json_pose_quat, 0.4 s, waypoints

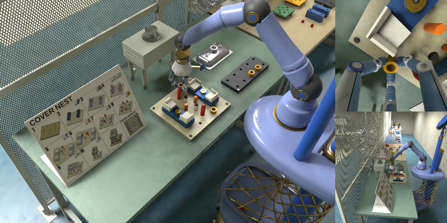R 541 149 55, -1 0 -100, -18 98 0, 22, tips 0 -18 146, 16 9 146, -18 10 146. Base. Camera -167 977 1146, 45 -47 -76, -72 -70 0
{"arm": {"position": [0.541, 0.149, 0.055], "rotation": [0.003, 0.088, -0.996, -0.001], "gripper": 0.022, "thumb": [0.000, -0.018, 0.146], "index": [0.016, 0.009, 0.146], "middle": [-0.018, 0.010, 0.146]}, "base": [0.000, 0.000, 0.000]}

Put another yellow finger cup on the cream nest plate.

{"arm": {"position": [0.540, 0.148, 0.053], "rotation": [-0.001, 0.088, -0.996, -0.001], "gripper": 0.007, "thumb": [0.000, -0.004, 0.140], "index": [-0.001, 0.000, 0.137], "middle": [0.001, -0.001, 0.135]}}
